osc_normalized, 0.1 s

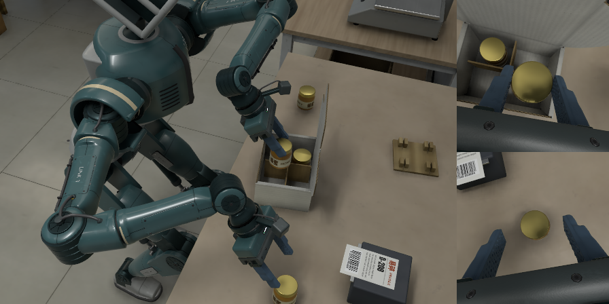R 516 -386 131, 56 -3 -83, -6 -100 0, 72. L 434 -91 173, 57 9 -82, 17 -99 0, 48. Base. Camera 584 -908 1001, -23 65 -72, 94 34 1

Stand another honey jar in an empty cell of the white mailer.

[0.000, 0.000, 0.000, 0.000, 0.000, 0.000, -0.30, 0.042, 0.006, -0.015, 0.000, 0.000, 0.000, 0.32, 0.000, 0.000, 0.000]
